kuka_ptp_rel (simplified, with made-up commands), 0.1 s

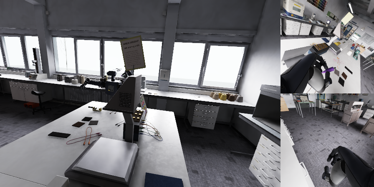R joints 140 88 -118 131 -108 83 -78, 459 -361 222, 31 37 -88, 64 -76 -10, 6, tips 17 32 107, 18 63 108, 6 43 74, -10 40 66, -21 39 60. L joints 140 75 -66 115 -98 108 -60, 389 372 539, 78 -43 -45, -43 -90 10, 1, tips 17 -35 106, 18 -57 108, 6 -45 62, -10 -43 56, -22 -42 51. Torso joints 722. Base. Camera 2051 1249 761, -92 -30 -25, -33 94 7

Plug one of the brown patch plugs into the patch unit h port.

R: GRIP(6.9)
L: PTP_REL {A1 0.31, A2 -0.97, A3 0.36, A4 -1.13, A5 -0.66, A6 0.11, A7 0.05}
L: GRIP(0.0)
